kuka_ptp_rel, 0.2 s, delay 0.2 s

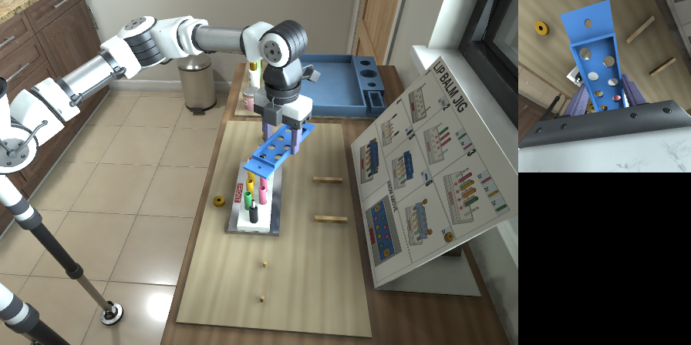R joints -27 102 81 85 79 100 -92, 774 -163 133, 0 0 -100, 52 -85 0, 58. Torso joints 604. Camera 509 -675 612, 27 66 -70, 92 -40 -3

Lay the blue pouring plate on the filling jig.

PTP_REL {A1 -0.81, A2 0.33, A3 -0.67, A4 4.80, A5 -1.01, A6 -0.65, A7 -14.09}
GRIP(47.8)
SET_torso({t1 -1.3})
